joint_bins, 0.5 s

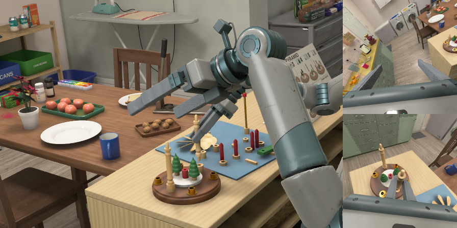R joints 47 27 -44 107 -133 74 11, 703 -52 152, 52 49 -70, 69 -72 0, 17. L joints -9 74 65 129 -98 91 0, 460 554 491, 86 1 -52, -21 -91 -36, 128. Torso joints 746. Base. Camera -105 1473 876, 47 -81 -35, -88 -47 -9

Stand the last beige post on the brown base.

127 127 127 127 127 127 128 2 128 128 128 128 128 128 128 255 128 128 128 128
